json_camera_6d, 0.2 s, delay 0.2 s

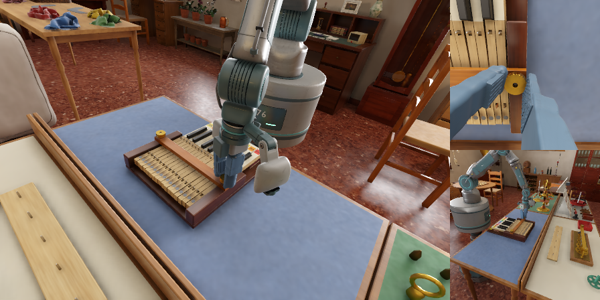R 9 76 555, -10 79 61, 54 56 -63, 25. Base. Camera 1196, 10 -79 -60
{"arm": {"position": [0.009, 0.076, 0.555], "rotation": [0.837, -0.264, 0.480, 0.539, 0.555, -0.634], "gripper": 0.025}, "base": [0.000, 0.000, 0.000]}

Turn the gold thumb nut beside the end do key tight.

{"arm": {"position": [-0.003, 0.076, 0.553], "rotation": [0.903, 0.327, -0.279, -0.418, 0.510, -0.752], "gripper": 0.000}, "base": [0.000, 0.000, 0.000]}
